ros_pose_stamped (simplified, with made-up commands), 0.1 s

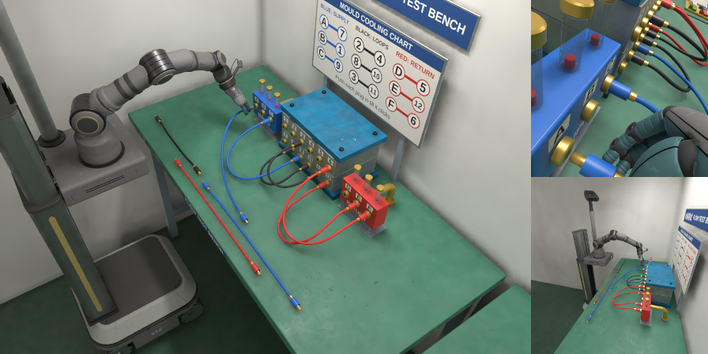R 605 -13 96, 37 15 -92, -10 -97 -20, 11, tips 14 27 104, 20 52 105, 5 50 105. Base. Camera -96 -1246 1190, 37 58 -72, 84 -54 0
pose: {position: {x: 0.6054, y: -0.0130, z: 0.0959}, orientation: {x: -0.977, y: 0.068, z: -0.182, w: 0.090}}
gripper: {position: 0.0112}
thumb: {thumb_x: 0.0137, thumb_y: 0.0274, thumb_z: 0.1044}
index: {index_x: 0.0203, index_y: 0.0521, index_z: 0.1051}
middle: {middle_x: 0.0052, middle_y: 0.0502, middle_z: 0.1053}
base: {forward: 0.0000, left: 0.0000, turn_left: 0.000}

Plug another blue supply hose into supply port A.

pose: {position: {x: 0.6114, y: -0.0127, z: 0.0955}, orientation: {x: -0.977, y: 0.068, z: -0.182, w: 0.090}}
gripper: {position: 0.0000}
thumb: {thumb_x: 0.0155, thumb_y: 0.0391, thumb_z: 0.1010}
index: {index_x: 0.0191, index_y: 0.0452, index_z: 0.1030}
middle: {middle_x: 0.0049, middle_y: 0.0445, middle_z: 0.1030}
